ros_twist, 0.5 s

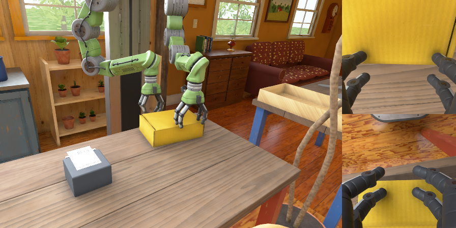R 291 -31 58, 14 -1 -99, 6 100 0, 39, tips 18 -27 146, 18 28 147, -18 28 146, -18 -28 146. L 520 40 95, 0 -1 -100, 6 100 -1, 93, tips 19 54 146, 18 -54 147, -18 -54 147, -18 54 147. Base. Camera 1244 -519 538, -77 49 -41, 51 86 7

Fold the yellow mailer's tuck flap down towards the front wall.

right_twist: {linear: {x: 0.006, y: 0.000, z: -0.010}, angular: {x: 0.00, y: 0.00, z: 0.00}}
right_gripper: {position: 0.039}
right_thumb: {thumb_x: 0.000, thumb_y: 0.000, thumb_z: 0.000}
right_index: {index_x: 0.000, index_y: 0.000, index_z: 0.000}
right_middle: {middle_x: 0.000, middle_y: 0.000, middle_z: 0.000}
right_ring: {ring_x: 0.000, ring_y: 0.000, ring_z: 0.000}
left_twist: {linear: {x: 0.000, y: 0.000, z: 0.000}, angular: {x: 0.00, y: 0.00, z: 0.00}}
left_gripper: {position: 0.094}
left_thumb: {thumb_x: 0.000, thumb_y: 0.000, thumb_z: 0.000}
left_index: {index_x: 0.000, index_y: 0.000, index_z: 0.000}
left_middle: {middle_x: 0.000, middle_y: 0.000, middle_z: 0.000}
left_ring: {ring_x: 0.000, ring_y: 0.000, ring_z: 0.000}
cmd_vel: {linear: {x: 0.000, y: 0.000}, angular: {z: 0.000}}
